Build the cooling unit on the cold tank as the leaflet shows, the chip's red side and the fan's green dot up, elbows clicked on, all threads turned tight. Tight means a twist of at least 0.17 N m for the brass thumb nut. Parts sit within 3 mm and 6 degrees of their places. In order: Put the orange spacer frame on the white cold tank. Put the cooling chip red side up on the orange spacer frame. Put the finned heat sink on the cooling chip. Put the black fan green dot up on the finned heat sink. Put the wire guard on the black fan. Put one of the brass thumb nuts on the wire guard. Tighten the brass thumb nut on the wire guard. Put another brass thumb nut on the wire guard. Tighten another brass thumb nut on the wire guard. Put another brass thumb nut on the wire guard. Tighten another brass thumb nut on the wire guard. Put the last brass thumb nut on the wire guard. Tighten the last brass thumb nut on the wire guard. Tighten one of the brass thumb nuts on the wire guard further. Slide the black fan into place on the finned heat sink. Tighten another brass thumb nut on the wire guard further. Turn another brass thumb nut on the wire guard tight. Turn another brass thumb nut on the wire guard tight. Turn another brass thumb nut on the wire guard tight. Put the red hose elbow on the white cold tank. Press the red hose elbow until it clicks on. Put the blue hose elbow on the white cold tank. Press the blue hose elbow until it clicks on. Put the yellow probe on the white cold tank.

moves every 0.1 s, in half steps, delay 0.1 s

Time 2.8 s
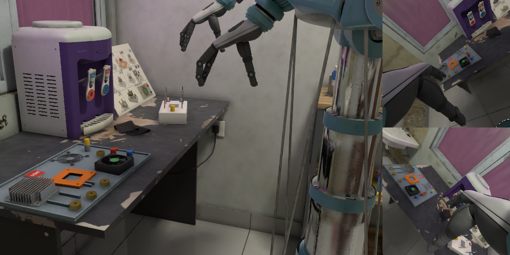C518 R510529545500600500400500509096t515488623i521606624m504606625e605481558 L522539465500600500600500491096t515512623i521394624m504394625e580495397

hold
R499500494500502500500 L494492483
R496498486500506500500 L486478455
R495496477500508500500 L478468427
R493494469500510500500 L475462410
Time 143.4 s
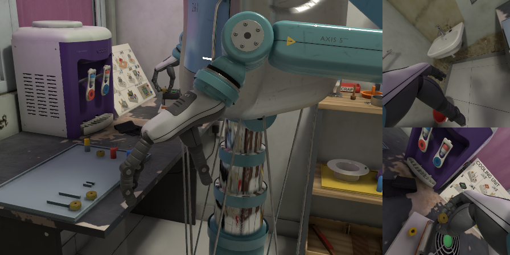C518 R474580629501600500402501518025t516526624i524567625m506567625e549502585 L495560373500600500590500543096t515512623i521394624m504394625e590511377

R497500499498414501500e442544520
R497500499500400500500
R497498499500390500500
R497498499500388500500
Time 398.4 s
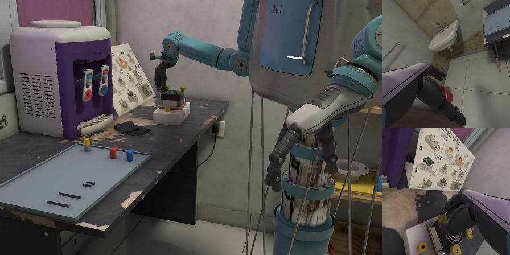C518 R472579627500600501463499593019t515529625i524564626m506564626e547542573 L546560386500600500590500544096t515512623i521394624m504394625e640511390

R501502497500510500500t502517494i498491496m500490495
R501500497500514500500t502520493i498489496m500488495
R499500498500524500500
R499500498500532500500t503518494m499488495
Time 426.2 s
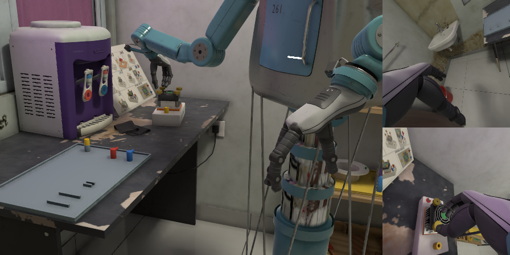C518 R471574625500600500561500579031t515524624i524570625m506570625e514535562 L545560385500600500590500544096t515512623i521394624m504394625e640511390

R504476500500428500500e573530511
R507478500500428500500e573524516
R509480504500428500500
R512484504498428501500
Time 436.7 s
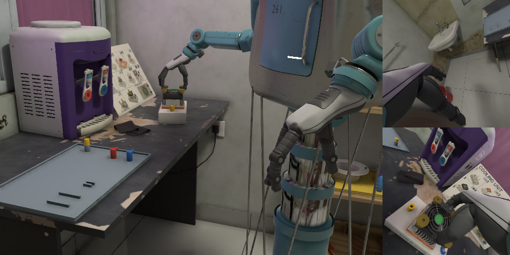C518 R484578639499600501400499500071t515505624i524591626m507590625e565525599 L545560385500600500590500544096t515512623i521394624m504394625e641511390

R515472517t500513500i500490500m500488500
R514490515500498500500t500511500i500489500m500488500
R513500513t500509500i500489500m500489500
R510500513t500502500i500493500m500495500
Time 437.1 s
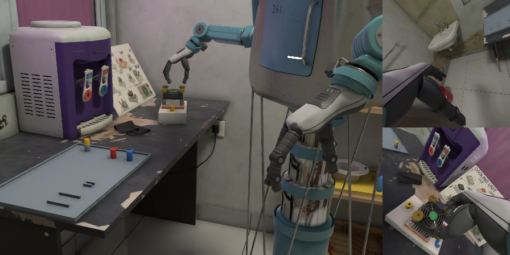C518 R487573642499600501400499500042t515519624i524578626m507576625e567522601 L545560385500600500590500544096t515512623i521394624m504394625e641511390

R510498513t500502500i500494500m500496500
R513500513i500497499
R512502512t501512497i500493498m499493498
R510502508t500501500i500498500m500499500
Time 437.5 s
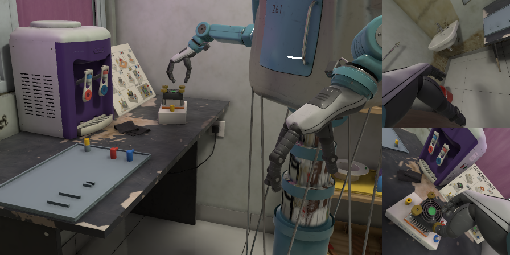C518 R489573645499600501400499500033t515522624i524571625m507570625e568521602 L546560385500600500590500544096t515512623i521394624m504394625e641511390

R507502507t501510498i500494499m500495498
R507504507500498500500t499496501i500502501m500503501
R506506506
R506506506
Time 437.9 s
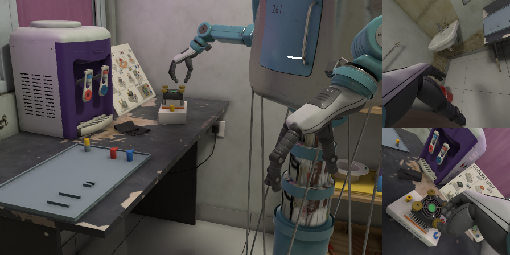C518 R491574646499600501400499499024t516528623i524567625m506568624e568521602 L546560385500600500590500544096t515512623i521394624m504394625e641511390

R506506506
R503504505
R502502503
hold
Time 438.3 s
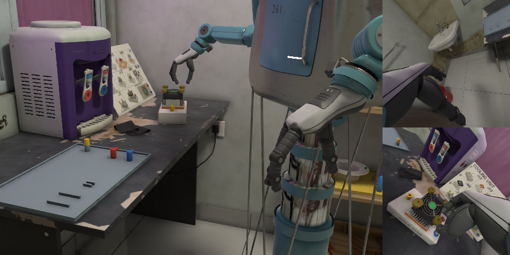C518 R492575648499600500400499499030t515524624i524569625m506570625e568521603 L546560385500600500590500544096t515512623i521394624m504394625e640511390

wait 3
R501502497499500498500
R500502496499502498500
R500502496
R500504496
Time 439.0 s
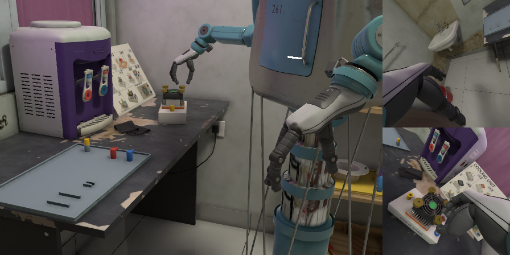C518 R492575647500600500400500499030t515524624i524569625m506570625e568521603 L546560385500600500590500544096t515512623i521394624m504394625e640511390

R498506497
R499510498500502500500
R500514500
R500514500
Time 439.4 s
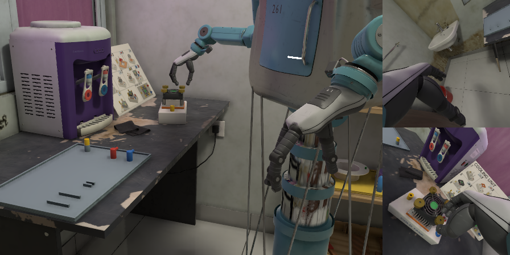C518 R492576647500600500400500500030t515524624i524569625m506570625e568521602 L546560385500600500590500544096t515512623i521394624m504394625e640511390

R498512501
R500512500
R500508500
hold
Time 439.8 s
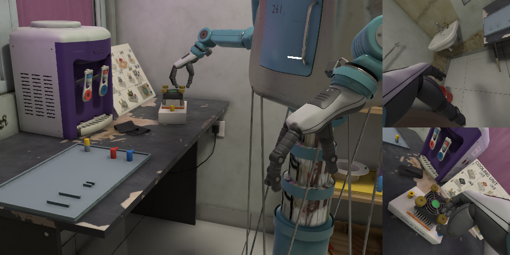C518 R492579647500600500400500500030t515524624i524569625m506570625e567522601 L546560385500600500590500544096t515512623i521394624m504394625e640511390

hold
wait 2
Rt500505500i500495500m500494500
Rm500490500
Ri500495500m500495500
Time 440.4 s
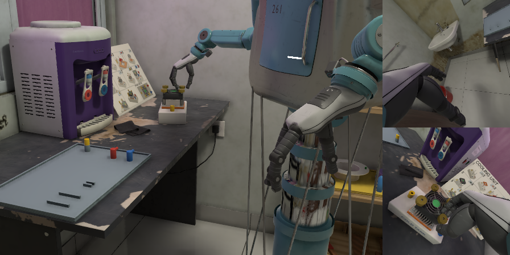C518 R492580647500600500400500500026t515526624i524567626m506567625e567522601 L546560385500600500590500544096t515512623i521394624m504394625e640511390

Rt500504500i500494500m500495500
Rt500499500i500497500m500499500
Rt501511497i499494498m500493497
R500500500499502498500t503524491i498489495m499488494
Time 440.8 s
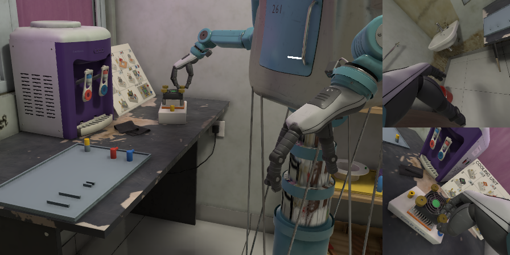C518 R492580647500600500400500500020t515528624i524563626m506563626e567522601 L546560385500600500590500544096t515512623i521394624m504394625e641511390

Rt504533486i498484494m499484492
R500498500500510500500i498485494
R500498500501518502500i497484495m500484493
R500498500501522502500i497484494
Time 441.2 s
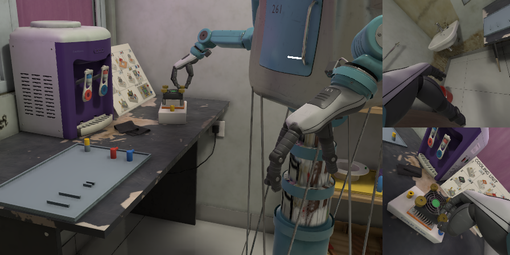C518 R492580647501600500400501506015t515531623i525562625m506561625e567523601 L545560386500600500590500544096t515512623i521394624m504394625e640511390

R500498500500522500500
R500500500500524500500m498483492
R499500498500522500500
R500500500500514500500
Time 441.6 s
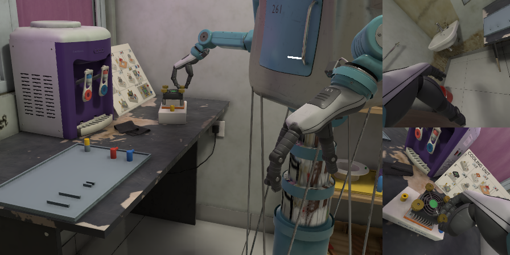C518 R492580646500600500402500522015t512531623i525561625m508562625e569525598 L546560385500600500590500544096t515512623i521394624m504394625e640511390

Rt509531487i496486495
hold
hold
hold
R500500500500510500500t510530488i497486495
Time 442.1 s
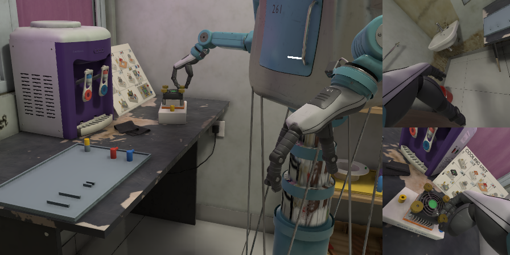C518 R492580646500600500403500526015t512531623i525561625m507562625e570525597 L546560385500600500590500544096t515512623i521394624m504394625e640511390

R500500500500518500500
R499500498500514500500
Rt511529488m499485493
Rt511527489i496486495
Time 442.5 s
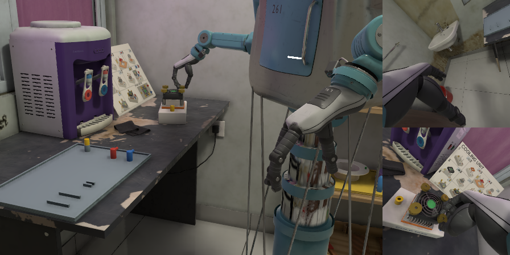C518 R492580647500600500406500534014t512531623i525562625m507560625e570527595 L546560386500600500590500544096t515512623i521394624m504394625e640511390

Rt511526490i496487495m499487494
Rm498488494
Rt510525490
R498500497
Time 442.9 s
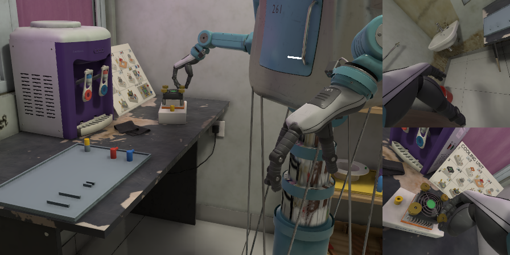C518 R492580647500600500406500534015t513531624i523562625m506560625e570527595 L546560386500600500590500544096t515512623i521394624m504394625e640511390

Rt511528488i498485494
R500500500t511530487i498484494m500488494
hold
Ri497483494
Ri496483493m500489495
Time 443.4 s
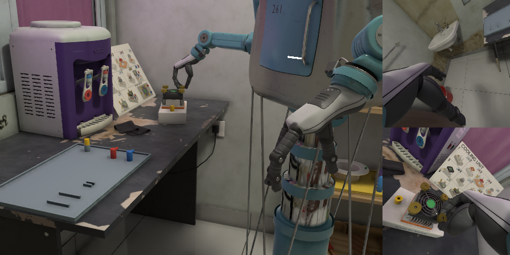C518 R492580647500600500406500534014t514532623i525563625m505558624e570526596 L546560386500600500590500544096t515512623i521394624m504394625e641511390

R500500500
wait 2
Ri497480492m501494497
Rt508528488i497481493
Rt504514496i499491497m500497499
Rt499500500i500499500m499500500
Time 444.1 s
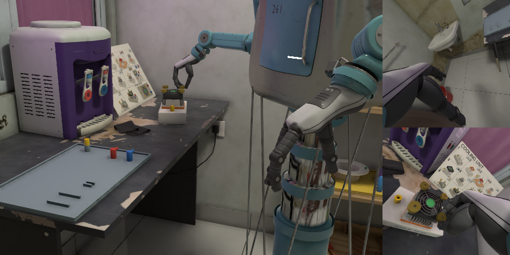C518 R492580648500600500406500534012t516532623i523564625m506555623e570526596 L546560386500600500590500544096t515512623i521394624m504394625e640511390

Rt500499500i500501500m499501500
Rt500499500i500502500m500502500
Rt501499500i499502500m500502500
Rt501498500i500503500m500504500
Rt500494500i500505500m500511501
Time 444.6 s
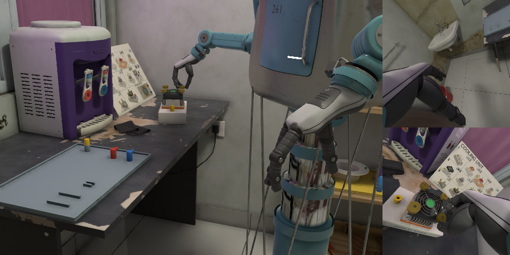C518 R492580648500600500406500534017t515530624i524567626m505557623e570526596 L546560386500600500590500544096t515512623i521394624m504394625e640511390

Rt500494500i500503499m501513501
Ri500501500m502511502
Rt500499501i500499500m501504501
R499500498m501500501
